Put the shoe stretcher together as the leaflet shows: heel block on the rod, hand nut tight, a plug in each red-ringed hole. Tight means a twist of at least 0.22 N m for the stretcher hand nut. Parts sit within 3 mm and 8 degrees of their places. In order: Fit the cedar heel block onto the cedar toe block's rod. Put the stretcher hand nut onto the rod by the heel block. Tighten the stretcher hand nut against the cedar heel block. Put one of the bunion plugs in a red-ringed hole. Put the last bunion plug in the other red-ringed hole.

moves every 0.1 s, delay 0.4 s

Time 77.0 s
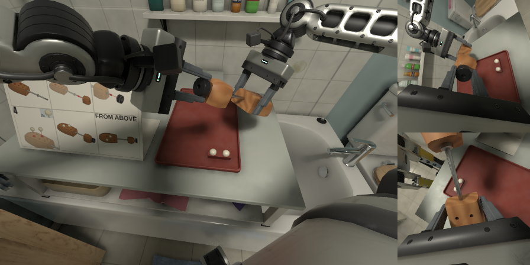C547 R532569341458587473445500583073e605522305 L503544322571552548468584456034e403502260 E474546

L500501499539529528500e500501501
L500500499539529528500
L500501499538529528500
R500499500500500499500 L500500500538529527500
L500500500539530527500e500500500
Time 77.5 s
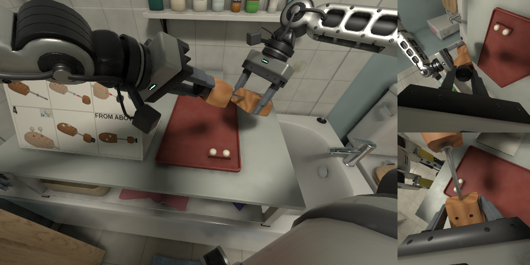C547 R532569341458586472445500583073e605522305 L503543322571551549430560538034e403502260 E474546

L500500499539530527500
L501500499539529527500
L501500499539529527500
L501501499539530528500
L501501498538530528500e500500500
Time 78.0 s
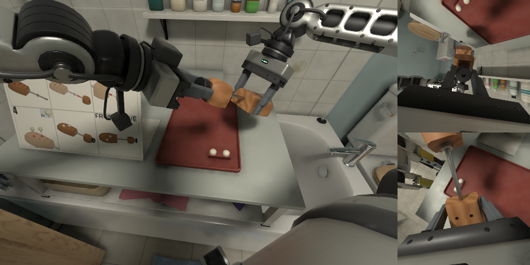C547 R532569341458587472445500583073e605522305 L503544323571552548455480587034e403503260 E474546

L501501498538530528500
R501499501501500499500 L501501498538530528500
L501501499538530528500e501500501
L500501499538529528500
R500499500 L500501499538529528500
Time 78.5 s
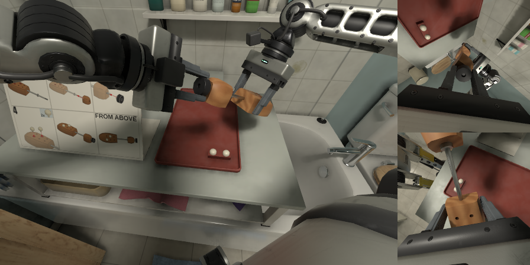C547 R531569341458586472445500583073e605522305 L503543323570552549523418553034e403503261 E474546

L500501499538529528500e501498500
L500501499538529528500
L500501499539529528500
L500501499537527526500
L500500500524518517500
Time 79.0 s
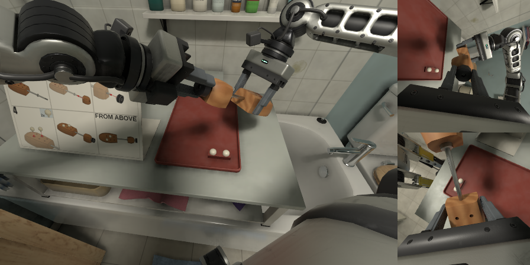C547 R532569341459587473444499583073e605522305 L503543323571551549569435469034e403504261 E474546

L500500500510507508500
hold
R500499499497499499500
hold
hold
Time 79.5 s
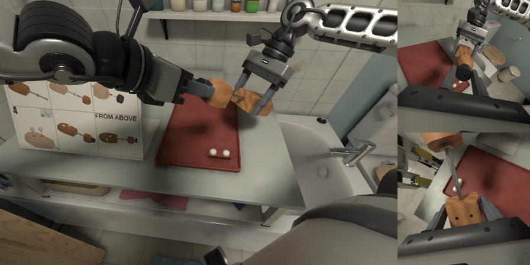C547 R532569341458587474445498583073e605522304 L503544322571552548560492420034e403504261 E474546

L501500500511508507500
L501500500519514513500
L500500500515511510506
hold
hold
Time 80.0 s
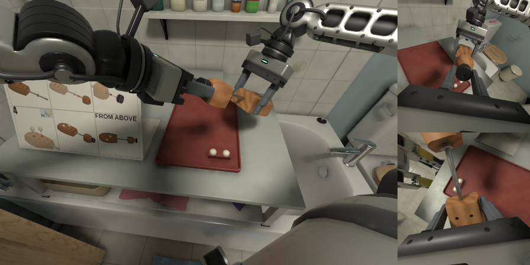C547 R532569341458587473444499583073e605522305 L503544322570552548560494420034e403503261 E474546

L501500499501501501500
hold
hold
hold
L500500500500500501512
Le501496499
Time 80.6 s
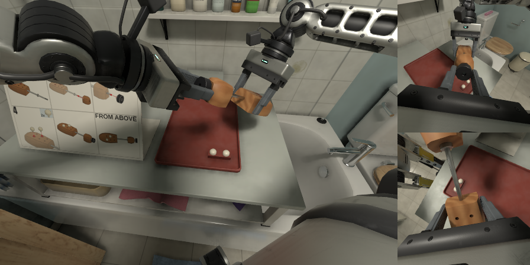C547 R532569341458587472444500583073e605522305 L503544322570552548548515414035e403504261 E474546

L500500500501501500500
L500500500
L500500500491493494500
L500500500475482483500
R501499500501500501500 L500500500464474476500e500499500
L499500500461471473500
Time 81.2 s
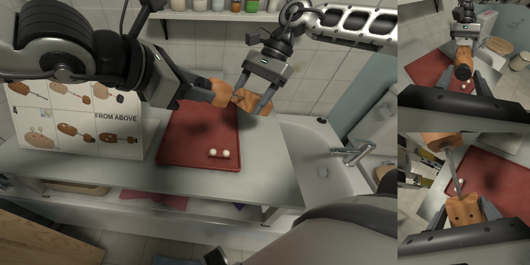C547 R532569341459587472444501583073e604521305 L503544322571552548547516413047e403503261 E474546

R500499500 L500499499469476478500
L500500500484488489500
L500500500
hold
L500500499500500500500
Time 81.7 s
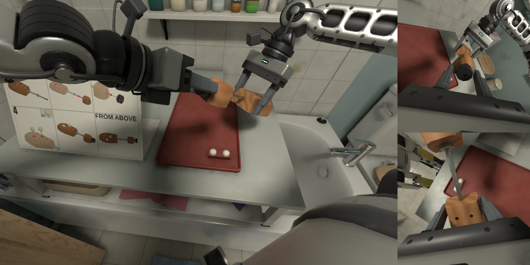C547 R532569341458587472444500583073e605522305 L503544323570552548569463438047e403503261 E474546

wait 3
L499499500
L494495496
L488489491
L485478487
R499500501501500499500 L486469487
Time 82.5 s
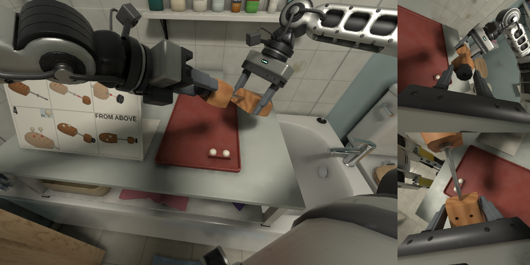C547 R532569341458587472444500583073e605522305 L503544322570552548571448452047e403503261 E474546

R495507506504498494500 L492468490
R488516512508495488500 L498472494
R477524520510493486500 L500483497
R469529525511493486500e456485532 L500494499
R466532528512493486500e450487531
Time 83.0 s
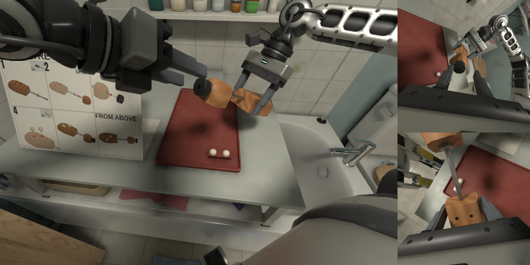C547 R531570342460588473444500583073e605522305 L497533317570552548571448452047e397501254 E474546

R467534528513493486500e446492528
R473539524512493487500e450500523 Le501497499
R480542519511494489500e458507517
R490536511507497494500e475510510
R497527504503499498500e489510505
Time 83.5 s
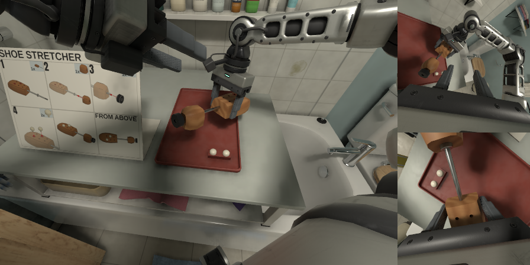C547 R519582352484598486435501576073e586515319 L497527316570552548571448452047e397500252 E474546

R500516500
R500509500
R500503500
hold
hold
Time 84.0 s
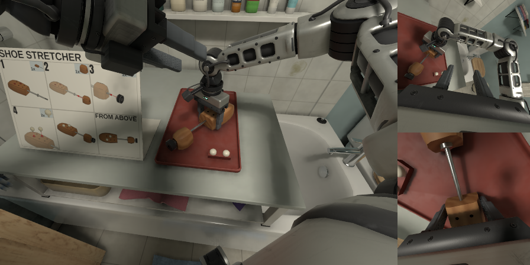C547 R511602360501600500429501571073e568518327 L497527316570552548571448452047e397499252 E474546

hold
R500500500500500500517
hold
hold
hold
R500499500
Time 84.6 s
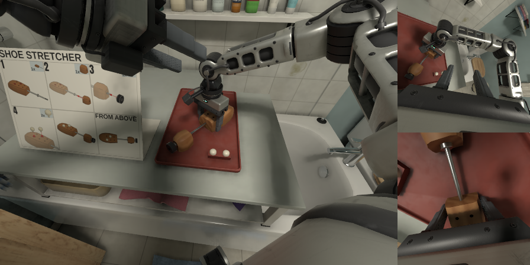C547 R511605360501600500429501571073e567520327 L497528316570552548571448452047e397499252 E474546

R500490500
R500479499
R500466498
R501460493
R501467478500499500500
R501480463e515485491
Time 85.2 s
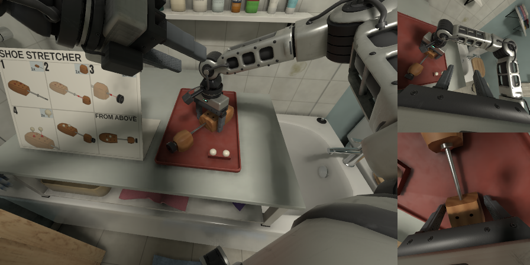C547 R511603360501600500429501571090e567519327 L497528316570552548571448452047e397499252 E474546

R501492455500499500500e515488491
R501500453500499500460
R502509452499499500460
R501514455499499500460
R501520466499499500481e505513502
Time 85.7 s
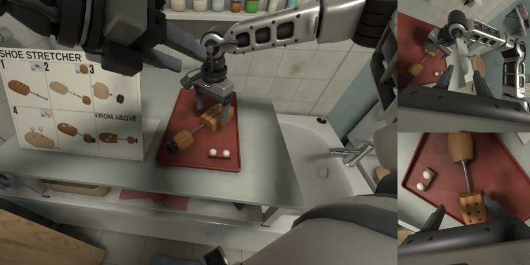C547 R511587351500600500429500570090e574511324 L497527316570552548571448452047e397499252 E474546

R501522478500499500500e501516504
R500515489500499500500
hold
hold
hold
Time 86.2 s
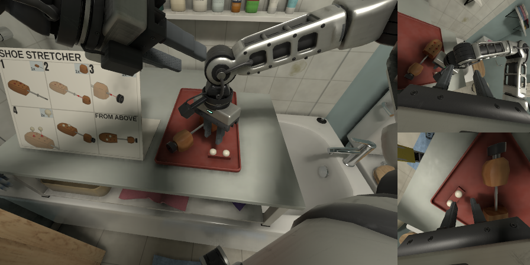C547 R511591329500600500427500569031e579512322 L497527316570552548571448452047e397499252 E474546

hold
hold
R501507501
R502514501
R502515500
R500511500
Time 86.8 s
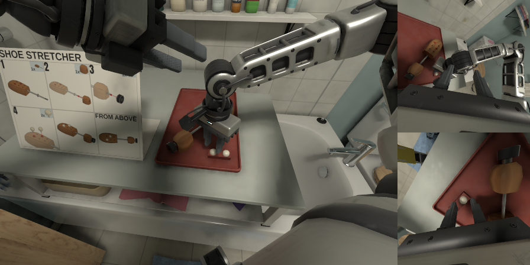C547 R511595326500600500427500568031e578514323 L497527316570552548571448452047e397499252 E474546

R500507500
R500503500
hold
R500500500500500500469
hold
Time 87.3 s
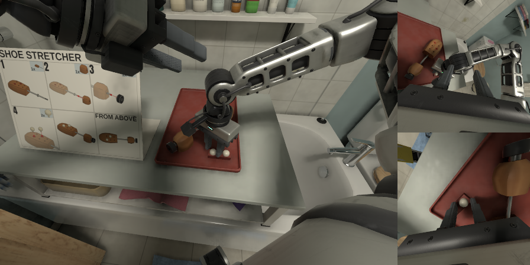C547 R512601326500600500427500568031e578517323 L497527316570552548571448452047e397499252 E474546

hold
hold
hold
hold
R500493500
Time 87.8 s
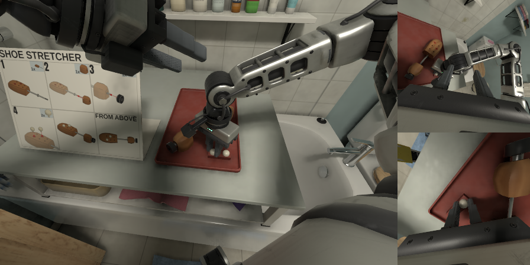C547 R512602326500600500427500568019e578517324 L497527316570552548571448452047e397499252 E474546

R500484500
R501472504500501500500
R502465510499504500500
R505467525499507500500
R507475538500509500500e505491495
R509483547500510500500
R510488549500510500500
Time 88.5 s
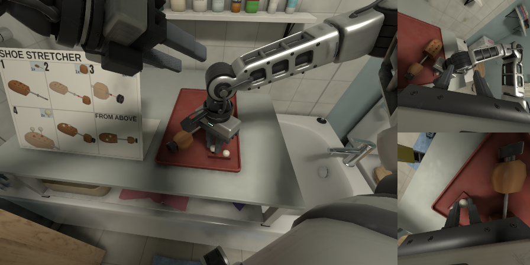C547 R512595326500600500427500568019e579515322 L497527316570552548571448452047e397499252 E474546

R510495550501510500500
R509502549501510499500
R508511539501510499500
R505516527501510500500
R503513514501506500500
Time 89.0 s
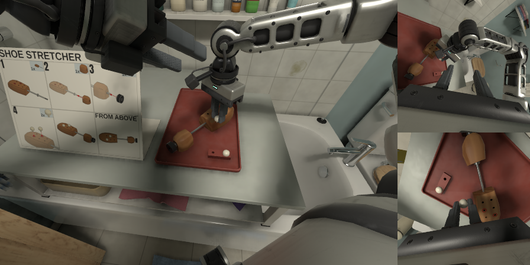C547 R516582346500600499439500579019e582511320 L497527316570552548571448452047e397499252 E474546

hold
hold
hold
hold
hold
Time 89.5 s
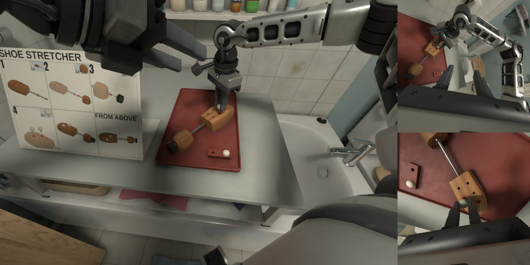C547 R519587364500600500453500588019e577515323 L497527316570552548571448452047e397499252 E474546

R500506500
R500511500
R500511500
R499507500
R499507499e499499500
R500508500
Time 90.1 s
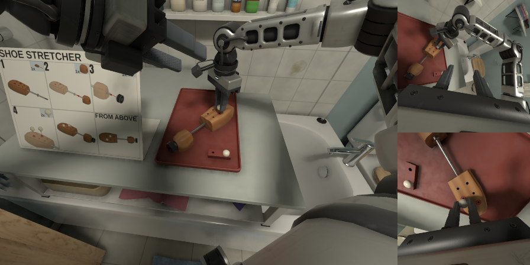C547 R520589364500600500453500588019e577515324 L497527316570552548571448452047e397499252 E474546

R500507500
R500506500
hold
hold
hold
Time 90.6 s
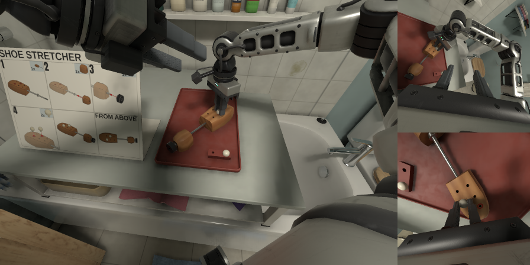C547 R519593364500600500453500588019e576516324 L497527316570552548571448452047e397499252 E474546

R500501500500500500512
hold
hold
hold
R500494499500502500500
R500483496500504500500
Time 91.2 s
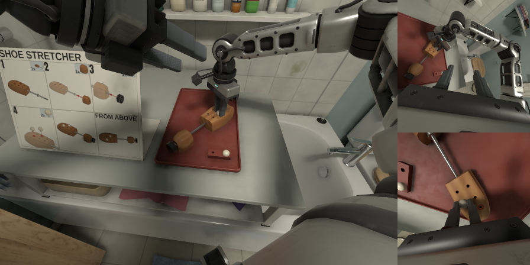C547 R519594364500600500453500588019e576517324 L497527316570552548571448452047e397499252 E474546

R501477485500509500500
R502480466500515500500
R503489452500519500500
R503498447500520500500e520494488
R503506447499520500500e519502490
R503512448499520500500e517511493
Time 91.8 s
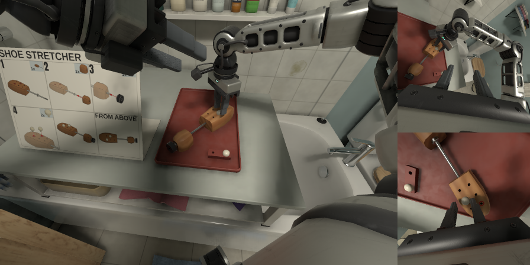C547 R519588361500600500459500591031e578515323 L497527316570552548571448452047e397499252 E474546

R503519455499519500500e510512497
R502523467500519500500
R501520479499515500500
R501511491499508501500
hold
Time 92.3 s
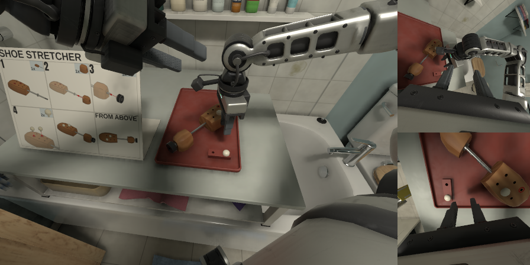C547 R521588334500600500493500600031e588514317 L497527316570552548571448452047e397499252 E474546

R500500500500500500500
hold
hold
R500507500
R500513500
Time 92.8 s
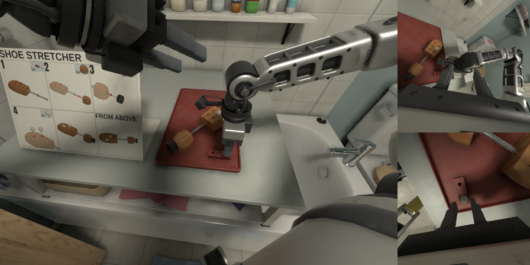C547 R522596324500600500514500599031e590518317 L497528316570552548571448452047e397499252 E474546

R500514500e497510503
R500510501e501511501
R501506501
R500503500
hold
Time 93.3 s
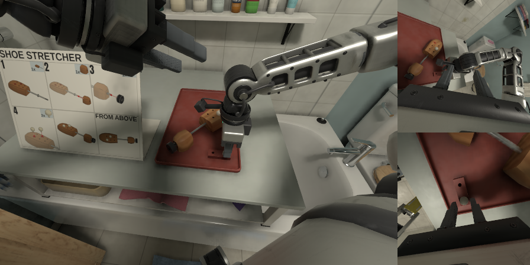C547 R521599324500600500514500599031e589519318 L497528316570552548571448452047e397499252 E474546

hold
hold
R500500500500500500469
hold
hold
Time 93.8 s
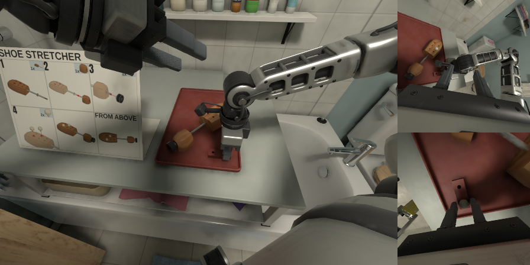C547 R521601324500600500514500599031e589521318 L497527316570552548571448452047e397499252 E474546

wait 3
R500491500
R500482503500501500500
R499473515500506500500
R499469529500511499500
R498472542500515500500
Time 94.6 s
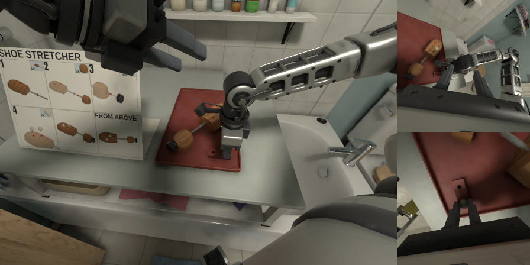C547 R521601324500600500514500599019e589521318 L497527316570552548571448452047e397499252 E474546

R497479550500516500500
R497485554500516500500e482492509
R497489556500515500500
R497493557501515500500
R497498555501515500500
